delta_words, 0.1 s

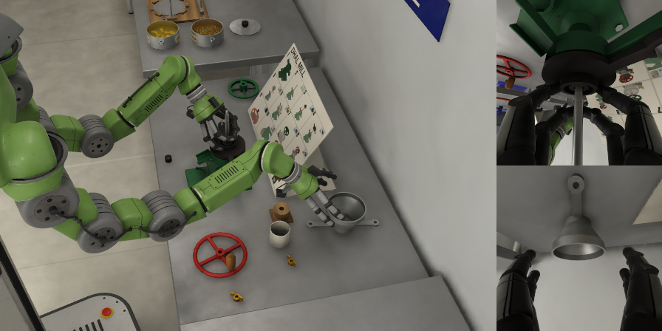R 245 1177 1039, 74 67 2, -4 0 100, 126, tips 19 -74 147, 18 74 147, -18 74 146, -18 -74 146. L -41 1133 1233, 59 70 -39, 55 0 84, 47, tips 18 30 146, 18 -33 146, -18 -5 140, -18 5 140. Base. Camera 1290, 1 71 70, 100 -1 0

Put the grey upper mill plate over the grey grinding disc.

R right 0t500500500i500500500m500500500 L down 2 tipaway 0 close 15t500467486i500547479m500522486r500478486 B500500500
